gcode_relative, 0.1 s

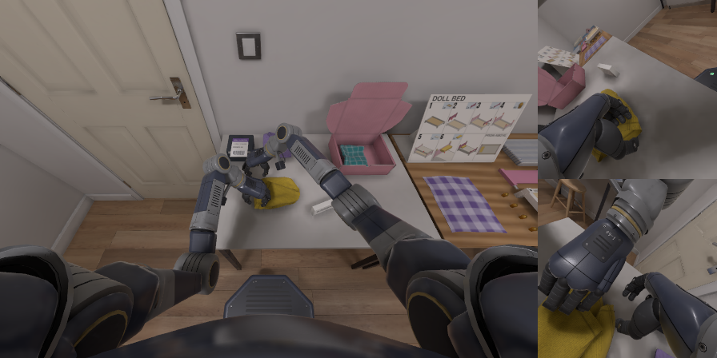R 552 49 855, 0 0 -100, 1 100 0, 42, tips 14 18 124, 24 75 125, 6 75 125, -9 41 66, -21 39 59. L 439 51 817, 0 0 -100, 9 100 0, 37, tips 15 -21 124, 21 -73 125, 4 -73 125, -13 -74 121, -27 -75 110. Base. Head 0 56. Camera 105 0 1487, 56 0 -83, 0 -100 0

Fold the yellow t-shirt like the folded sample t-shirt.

T1 G91 G1 X0.0 Y0.0 Z0.0 A0.0 B0.0 C0.0 S42.5
T2 G91 G1 X-0.1 Y0.0 Z-2.5 A0.0 B0.0 C0.0 S36.7
